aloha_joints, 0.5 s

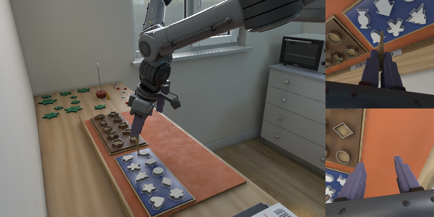R joints 72 66 -112 119 -52 -33 25, 348 -325 111, 17 -4 -99, -93 -35 -14, 51. L joints 74 -9 -107 64 -53 -18 118, 493 -163 134, 25 -23 -94, 67 74 0, 11. Torso joints 768. Base. Camera 742 489 499, -43 -81 -39, -88 48 -3
[1.292, -0.165, -1.859, 1.113, -0.927, -0.314, 2.054, 0.12, 1.257, 1.149, -1.963, 2.073, -0.910, -0.573, 0.429, 0.54, 0.768, 0.000, 0.000, 0.000]

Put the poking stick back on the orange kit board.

[1.292, -0.166, -1.859, 1.112, -0.927, -0.314, 2.055, 0.00, 1.257, 1.151, -1.964, 2.073, -0.909, -0.573, 0.427, 0.54, 0.768, -0.020, -0.075, -0.177]
